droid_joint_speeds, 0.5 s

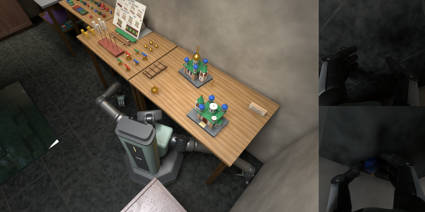R joints 50 62 140 32 59 -9 150, 173 -875 25, 14 -20 -97, 95 32 7, 38, tips 0 -29 145, 23 27 146, 0 27 146, -23 27 146. L joints 115 76 -131 84 -74 8 -58, 451 588 183, 0 0 -100, 90 43 0, 69, tips 0 44 145, 23 -43 146, 0 -42 147, -23 -43 147. Torso joints 26. Base. Camera -476 -352 1865, 50 26 -82, 38 -92 -5

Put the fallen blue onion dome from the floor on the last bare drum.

[0.00, 0.00, 0.00, 0.00, 0.00, 0.00, 0.00, 0.84, 0.000, 0.010, -0.002, 0.000, -0.002, 0.000, 0.000, -0.004, -0.001, 0.000, -0.003, -0.001, 0.00, 0.00, 0.00, 0.00, 0.00, 0.00, 0.00, 0.45, 0.000, 0.000, 0.000, 0.000, 0.000, 0.000, 0.000, 0.000, 0.000, 0.000, 0.000, 0.000, 0.000, 0.000, 0.000, 0.000]
